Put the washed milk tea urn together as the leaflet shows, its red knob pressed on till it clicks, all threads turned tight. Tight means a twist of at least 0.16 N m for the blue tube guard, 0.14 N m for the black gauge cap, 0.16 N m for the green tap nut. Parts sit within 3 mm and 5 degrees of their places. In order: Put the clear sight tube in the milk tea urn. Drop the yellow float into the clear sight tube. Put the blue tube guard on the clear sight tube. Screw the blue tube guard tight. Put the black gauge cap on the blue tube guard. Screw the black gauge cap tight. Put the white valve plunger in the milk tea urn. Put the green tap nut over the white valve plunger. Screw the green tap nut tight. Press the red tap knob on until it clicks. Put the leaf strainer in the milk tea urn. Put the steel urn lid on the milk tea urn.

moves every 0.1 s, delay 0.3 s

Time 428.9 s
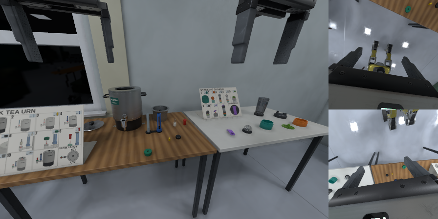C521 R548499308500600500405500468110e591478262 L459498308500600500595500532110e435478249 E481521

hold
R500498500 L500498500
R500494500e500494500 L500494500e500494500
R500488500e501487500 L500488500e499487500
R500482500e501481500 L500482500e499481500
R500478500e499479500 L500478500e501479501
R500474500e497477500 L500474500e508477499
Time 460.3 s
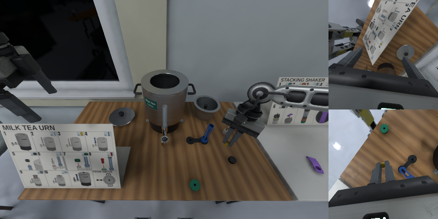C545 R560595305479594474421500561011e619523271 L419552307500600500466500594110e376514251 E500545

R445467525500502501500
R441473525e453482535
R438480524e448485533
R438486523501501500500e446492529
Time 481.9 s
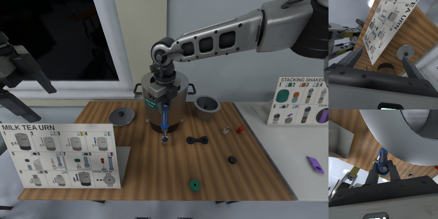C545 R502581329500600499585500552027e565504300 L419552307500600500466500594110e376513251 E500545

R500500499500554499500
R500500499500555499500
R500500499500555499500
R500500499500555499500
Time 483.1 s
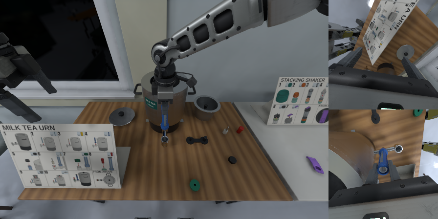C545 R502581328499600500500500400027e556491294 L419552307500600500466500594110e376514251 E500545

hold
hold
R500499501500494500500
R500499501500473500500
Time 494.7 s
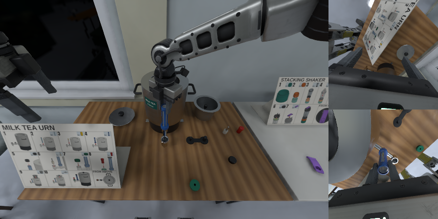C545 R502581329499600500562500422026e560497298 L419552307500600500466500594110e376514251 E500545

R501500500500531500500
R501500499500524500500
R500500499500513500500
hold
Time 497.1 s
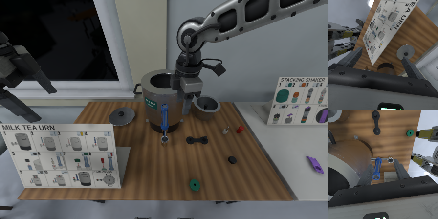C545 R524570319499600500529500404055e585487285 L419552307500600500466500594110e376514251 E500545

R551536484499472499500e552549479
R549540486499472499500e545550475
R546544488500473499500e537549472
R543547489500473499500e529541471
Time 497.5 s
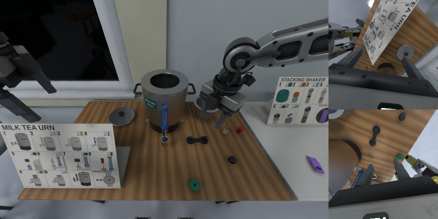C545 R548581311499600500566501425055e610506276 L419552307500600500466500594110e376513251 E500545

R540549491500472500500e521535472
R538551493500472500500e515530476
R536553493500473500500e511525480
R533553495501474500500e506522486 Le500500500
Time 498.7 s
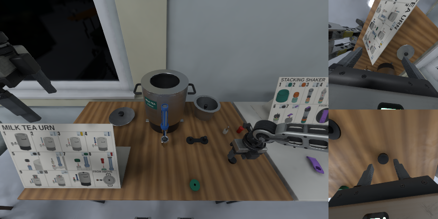C545 R588637302500600499600500498055e625538260 L419552307500600500466500594110e376513251 E500545

R500506501
R500512501501500501500
R500515501
R500515500500499500500
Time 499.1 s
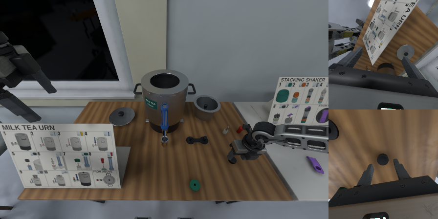C545 R588638303500600500600500498055e625538260 L419552307500600500466500594110e376514251 E500545

R499512500
R499508500
R500505501
Re500505498
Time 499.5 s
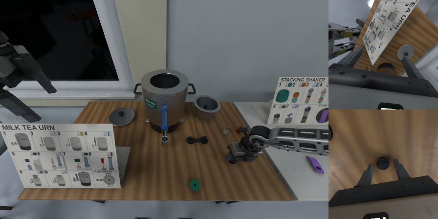C545 R588644303500600500600500499055e624541263 L419552307500600500466500594110e376513251 E500545

hold
hold
R500500500
R500500500500500500465
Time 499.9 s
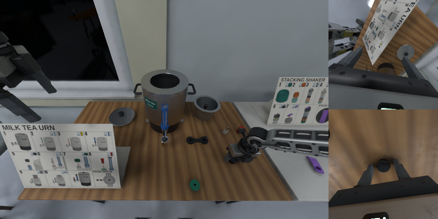C545 R588646303500600500600500499055e624543263 L419552307500600500466500594110e376514251 E500545

hold
hold
hold
hold
hold
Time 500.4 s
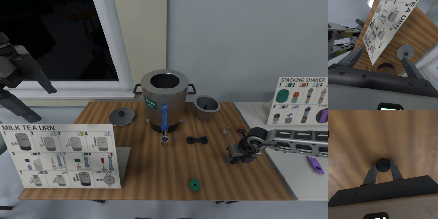C545 R588646303500600500600500499034e624542263 L419552307500600500466500594110e376514251 E500545

R500488500
R499474500500497500500
R498463501500484500500
R496456502500471500500
R492451504500463500500
R488449505499460500500
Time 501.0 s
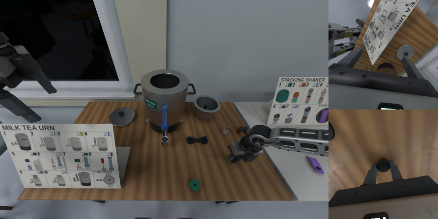C545 R588638303500600500600500504034e626539258 L419552307500600500466500594110e376514251 E500545

R483449507499458500500
R480450509499457500500
R476452510499457500500e494485514
R472454511499458500500e491484522
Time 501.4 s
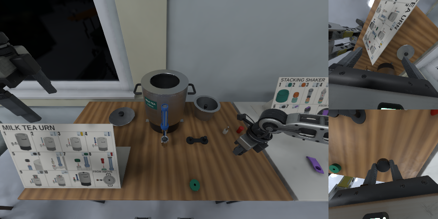C545 R585619304500600501587500550034e628534255 L419552307500600500466500594110e376514251 E500545

R468457512500458500500e488484526
R465460513500458500500e485484529
R461464514500458500500e480482533
R459467514499458500500e475482535
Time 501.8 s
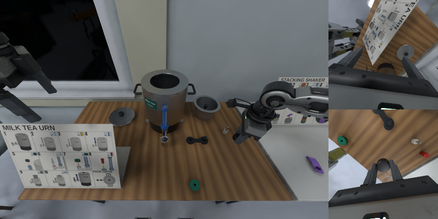C545 R574598309500600500539500592034e626529260 L419552307500600500466500594110e376514251 E500545

R456471514499458500500e472483535
R454474514500458501500e468485534
R452478514500458501500e464486533
R450482514500458500500
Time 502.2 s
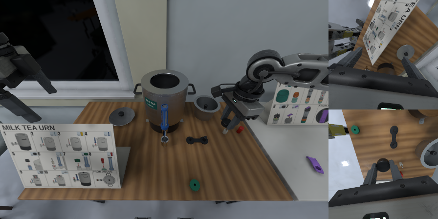C545 R558582314500600500477500597034e617521274 L419552307500600500466500594110e376514251 E500545

R449486514500458500500
R448490514500458501500
R447494513500458501500
R448497512501458501500
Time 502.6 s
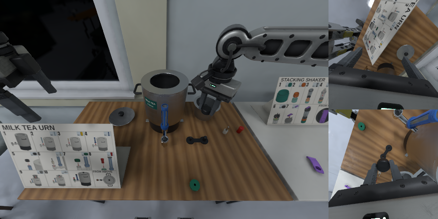C545 R534571321501600499418501558034e596514292 L419552307500600500466500594110e376513251 E500545

R453500510501463500500
R462503509501470500500
R475507506500480501500
R487510503500490501500
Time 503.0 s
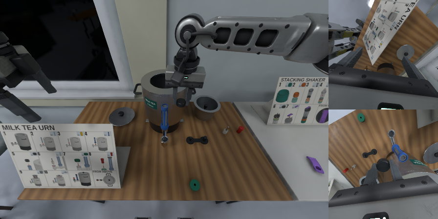C545 R511569327500600499400500499034e576515302 L419552307500600500466500594110e376513251 E500545

R495507501
hold
R500500500500500500500
R501500500
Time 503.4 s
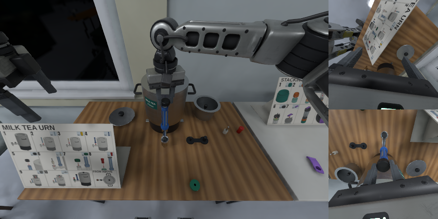C545 R502571329500600499403500474034e569517304 L419552307500600500466500594110e376513251 E500545

hold
R501500499
R501501499
R501502500
R500505500
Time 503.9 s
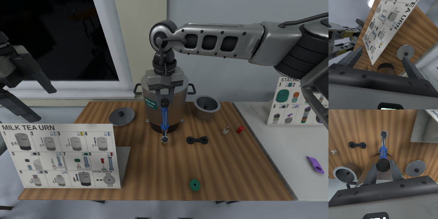C545 R502572329500600500404500473034e569517304 L419552307500600500466500594110e376513251 E500545

R500506500
R500506500e500500500
R500505500e502498499
R500504500
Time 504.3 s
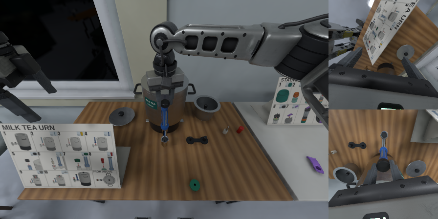C545 R502573329500600500404500474034e569518304 L419552307500600500466500594110e376514251 E500545

hold
hold
R501501500500522500500
R501502500500545500500
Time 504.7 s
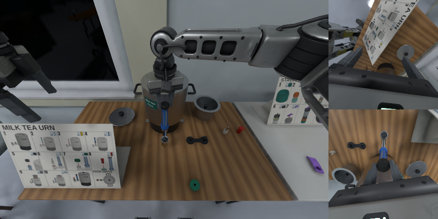C545 R502575329500600500404500473034e570518304 L419552307500600500466500594110e376514251 E500545

R501502500500554500500
R501502500500555500500
R501501500500555499500
R501501500500555499500
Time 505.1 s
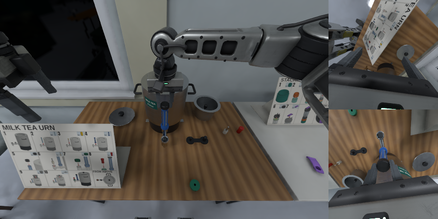C545 R502575329500600500401500516034e570517304 L419552307500600500466500594110e376514251 E500545

R501501500501555500500e499491498
R501501500501555499500
R501501500500555499500
R501501500500555500500
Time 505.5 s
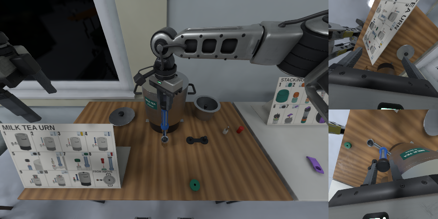C545 R502575329500600500445500584034e569515303 L419552307500600500466500594110e376514251 E500545

R501501500500555500500
R501501500500555499500e497490498
R501501499500555499500
R501501499500554500500
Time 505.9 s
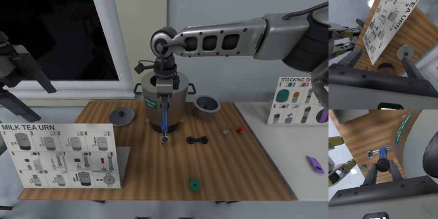C545 R502575329500600500524500597034e569512302 L419552307500600500466500594110e376513251 E500545

R501501499500554500500
R501501499500555499500
R501501499500555499500
R501501499500555500500e495488496
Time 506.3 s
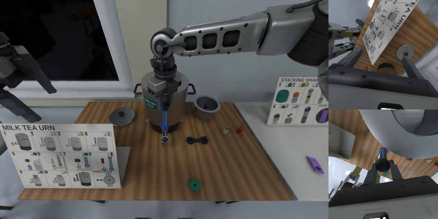C545 R502576329499600500588501548034e568508301 L419552307500600500466500594110e376514251 E500545

R501501499500555500500
R501501499500555499500
R501501499500554499500
R501501499500554500500
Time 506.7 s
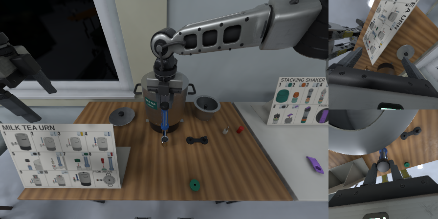C545 R502575329499600500595501468034e566503300 L419552307500600500466500594110e376514251 E500545

R501501499500555500500
R501501500499551499500
R501501499500532500500
hold
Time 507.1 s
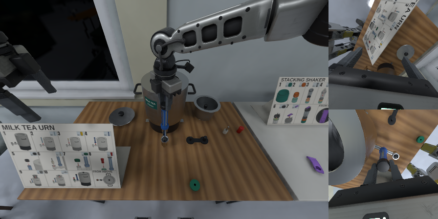C545 R502575329499600500541501409034e564499298 L419552307500600500466500594110e376513251 E500545

hold
R501501499500500499500
hold
hold
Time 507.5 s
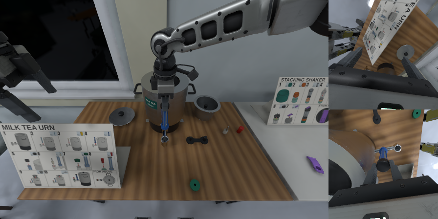C545 R502575328499600500503500400034e563497297 L419552307500600500466500594110e376513251 E500545

R500500500500500500500
hold
hold
hold
R500500500500500500510
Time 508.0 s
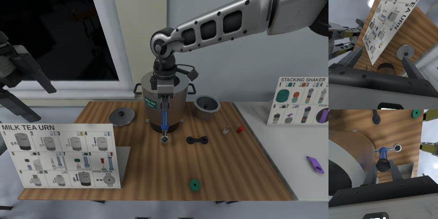C545 R502575329499600500502500400034e563497298 L419552307500600500466500594110e376513251 E500545

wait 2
R500500500
R500500500500498500500
R500500500500479500500
R501501500500456500500
R501501500500444500500
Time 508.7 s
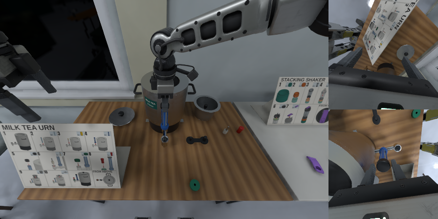C545 R502575329500600500502500400044e563497298 L419552307500600500466500594110e376513251 E500545

R500500500500441500500
R500500500500441499500
R500500500500441499500
R500500500500441500500
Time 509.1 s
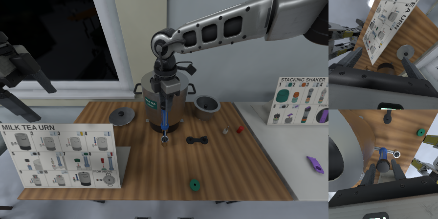C545 R502576329499600500554500416044e565501299 L419552307500600500466500594110e376513251 E500545

R500500500500441500500
R500501500499441500500
R500500500499441500500e502507502
R500500500500441500500
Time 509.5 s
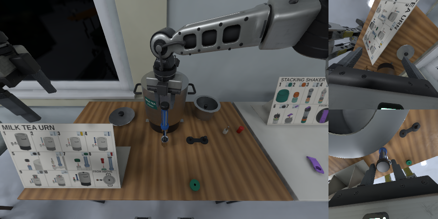C545 R502576329500600500600500500044e567508301 L419552307500600500466500594110e376513251 E500545

R500500500500441500500
R500501500500441500500
R500500501500441500500
R500500500499441500500
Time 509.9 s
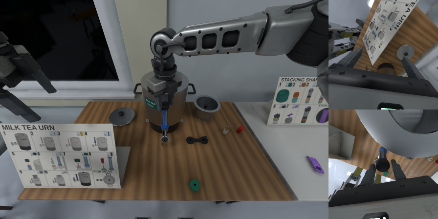C545 R502576328500600500563500578044e568511302 L419552307500600500466500594110e376513251 E500545

R499500500499441500500
R499500500500441500500e500504501
R500500500500442500500
R500500500500450500500
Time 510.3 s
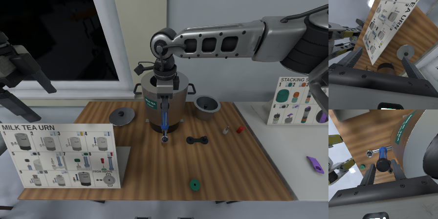C545 R502576329500600500479500598044e569515303 L419552307500600500466500594110e376513251 E500545

R500500500500461500477
R500500500500477500500
R500500499500491500500
hold
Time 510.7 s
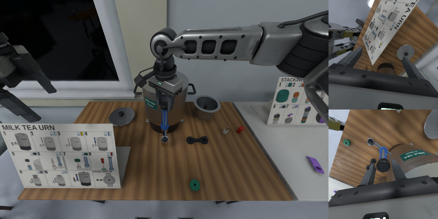C545 R502576329500600500416500554044e569517304 L419552307500600500466500594110e376513251 E500545

R500500500499502500500
R500500500499519500500
R500500500500542500500
R500500500500554500500e500492498
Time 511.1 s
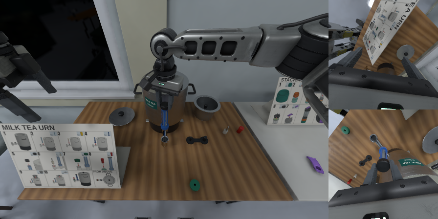C545 R502576329500600501409500541034e569517304 L419552307500600500466500594110e376513251 E500545

R500500500500556500500
R500500499501556500500
R500500500501556500500
R500500500500557500500
